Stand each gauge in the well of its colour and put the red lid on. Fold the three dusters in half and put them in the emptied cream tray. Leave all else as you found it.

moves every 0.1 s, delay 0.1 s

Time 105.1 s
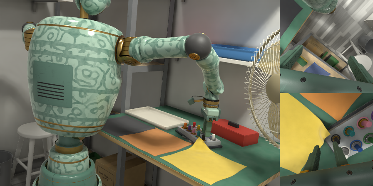C513 R580612557500600501501499600031e548513509 L418574660500600500405500532110e348519674

R480499481500516500500e482494487
R481499481500516501500e481495487
R481498481500516501500e480495487
R481500482500516500500e480496487
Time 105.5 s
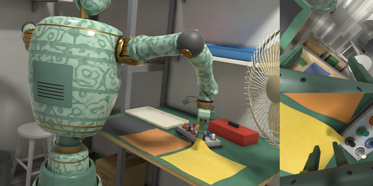C513 R572612549500600501525499597031e540510502 L418574660500600500405500532110e348519674

R482504482500516500500e482499489
R483509483500514501500e485503490
R485517484500511501500e490508493
R487524486499509500500e496512495
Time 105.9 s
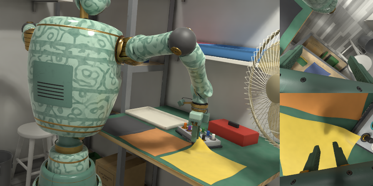C513 R564615542500600501546499589031e533511498 L418574660500600500405500532110e348519674

R490527488499507500500e503511499
R492525490500506500500e508508503
R494519493500504500500e507506503
R496512496500503500500
